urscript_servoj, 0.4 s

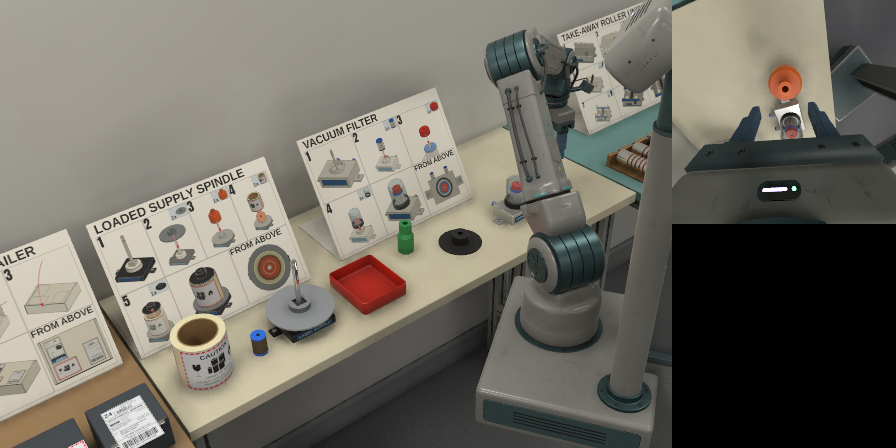R joints 49 38 -43 92 28 62 -144, 172 -534 158, 0 -1 -100, -70 71 0, 68. Torso joints 544. Base. Camera -48 1205 1133, 35 -75 -56, -92 -37 -8
servoj([0.8488, 0.6652, -0.7571, 1.5983, 0.4973, 1.0742, -2.5170])
rq_move(98)
set_torso([0.544])
set_base([0.000, 0.000, 0.0000])

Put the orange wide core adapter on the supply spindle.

servoj([0.9081, 0.7592, -0.7184, 1.6004, 0.5808, 1.0071, -2.5785])
set_base([0.000, 0.000, -0.0002])
